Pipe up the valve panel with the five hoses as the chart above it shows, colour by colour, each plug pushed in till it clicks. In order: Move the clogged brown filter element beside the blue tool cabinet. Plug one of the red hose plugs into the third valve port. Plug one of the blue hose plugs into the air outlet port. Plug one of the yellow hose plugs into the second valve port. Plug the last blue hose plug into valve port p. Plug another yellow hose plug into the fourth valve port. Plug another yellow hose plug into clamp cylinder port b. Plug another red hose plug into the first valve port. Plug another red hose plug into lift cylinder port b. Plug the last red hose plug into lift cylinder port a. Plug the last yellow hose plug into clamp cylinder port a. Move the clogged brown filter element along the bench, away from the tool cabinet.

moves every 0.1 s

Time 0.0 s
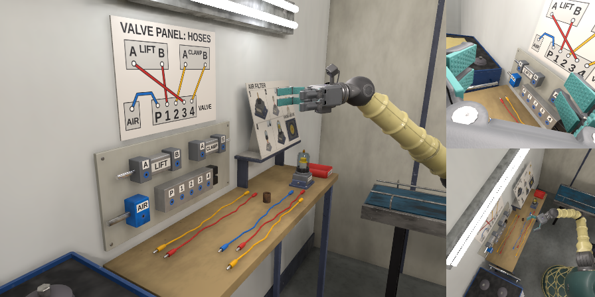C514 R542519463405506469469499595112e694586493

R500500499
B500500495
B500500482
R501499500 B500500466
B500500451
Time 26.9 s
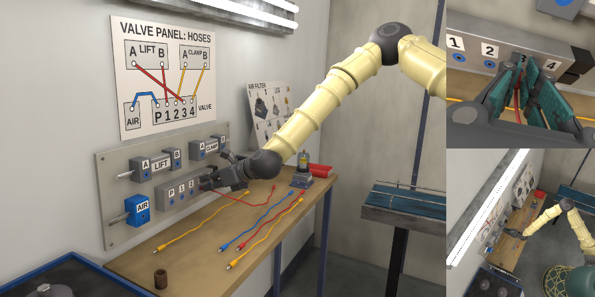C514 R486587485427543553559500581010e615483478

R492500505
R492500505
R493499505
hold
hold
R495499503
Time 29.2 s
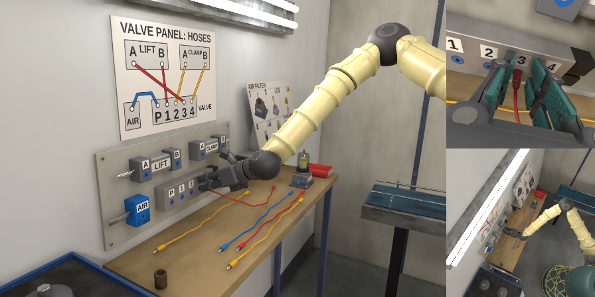C514 R485587486427542554559500581024e614483478

R506488495499494497500
R508484493497491495500
R509483491496487493508
R509483490496485492500e526475492
R509484489496484492500e521473487
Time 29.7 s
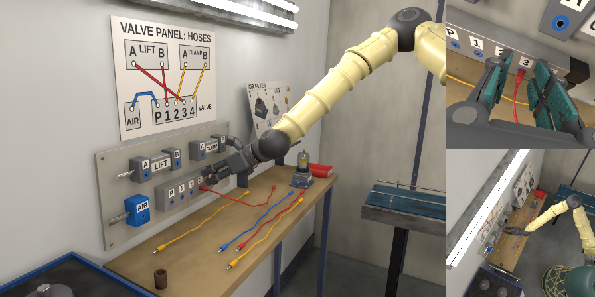C514 R490579482423553535540499591032e626474477

R509486486496483492500e516472484
R510487485497483492500
R510490483498483492500
R509494481498483493500
R509498478499483494500
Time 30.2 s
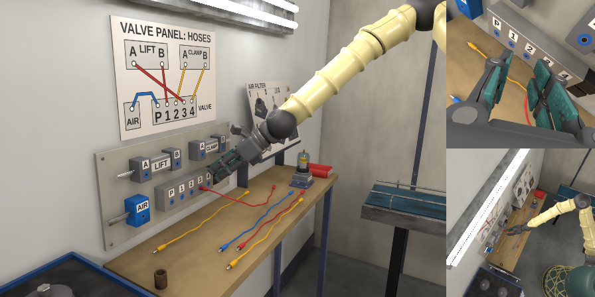C514 R496574473424565508510500600032e633461469

R508503477500482495500
R507507477500482496500
R506511478500482497500
R505514479500481499500
R505515480500481501500
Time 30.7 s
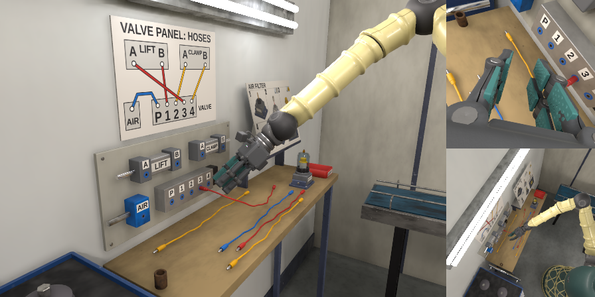C514 R500579460429568483475499597032e635463472

R504517482499481503500
R503518484498482504500
R503519485498482505500
R503519486497482506500
R503520489496483506500
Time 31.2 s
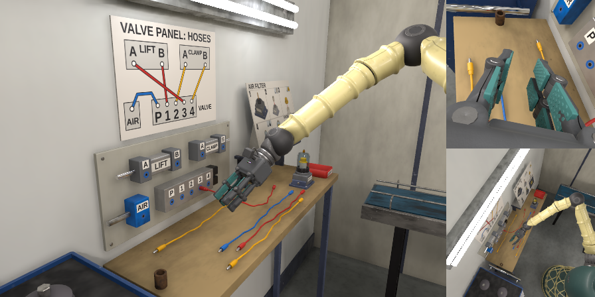C514 R502589452434562457444499583032e639483487

R502521492495484506500
R501521493494484507500
R501521494494484507500
R501521495494485507500e497550517
R500520496494486506500e494545513
